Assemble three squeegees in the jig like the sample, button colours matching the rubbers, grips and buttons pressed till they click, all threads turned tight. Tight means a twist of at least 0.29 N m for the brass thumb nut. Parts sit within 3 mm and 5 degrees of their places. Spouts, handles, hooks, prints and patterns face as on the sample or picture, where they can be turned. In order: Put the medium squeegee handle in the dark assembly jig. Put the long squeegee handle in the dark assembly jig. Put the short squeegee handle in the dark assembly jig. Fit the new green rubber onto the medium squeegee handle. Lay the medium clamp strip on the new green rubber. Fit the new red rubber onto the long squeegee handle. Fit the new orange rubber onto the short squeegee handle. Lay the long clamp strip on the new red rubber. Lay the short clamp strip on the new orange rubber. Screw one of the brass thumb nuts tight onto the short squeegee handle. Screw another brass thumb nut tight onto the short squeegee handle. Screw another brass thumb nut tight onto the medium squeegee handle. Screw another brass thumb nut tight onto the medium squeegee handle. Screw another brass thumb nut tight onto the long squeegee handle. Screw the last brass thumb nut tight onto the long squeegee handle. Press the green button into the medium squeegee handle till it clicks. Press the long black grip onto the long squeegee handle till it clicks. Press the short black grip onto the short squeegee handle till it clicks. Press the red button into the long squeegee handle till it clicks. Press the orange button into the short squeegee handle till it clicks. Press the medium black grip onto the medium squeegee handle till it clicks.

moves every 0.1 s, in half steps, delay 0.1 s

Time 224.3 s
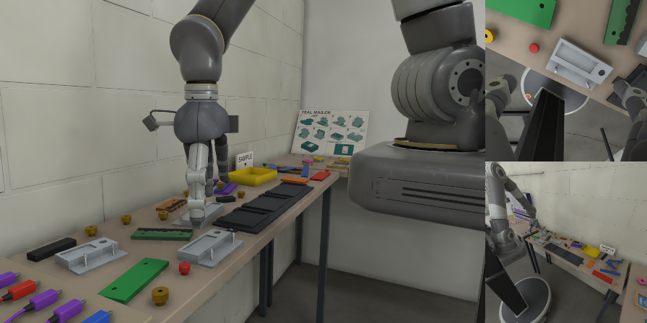C509 R486541399501600500508500600134t500420676i530625657m500577678r470625657e551397390

R507544535503554501500e465516490
R506538522501534502500e469514495
R504532511501518502500e476512498
R502524503
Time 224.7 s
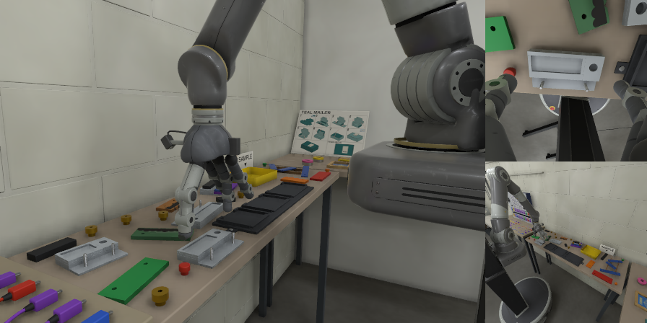C509 R487551406501600501543499590134t500420676i530625657m500577678r470625657e543401389

R500512500
hold
hold
R499508498
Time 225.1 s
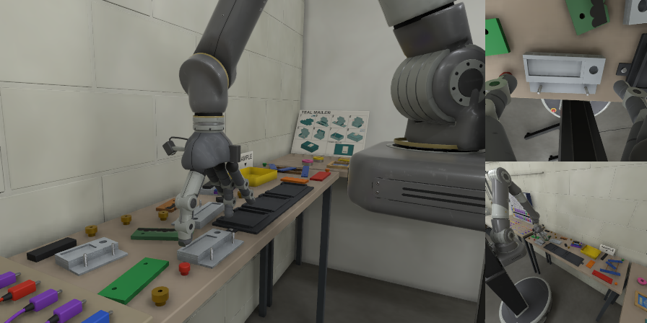C509 R488553406500600501544499590134t500420676i530625657m500577678r470625657e540402389

R500518496
R500530496
R501538497
R500534500
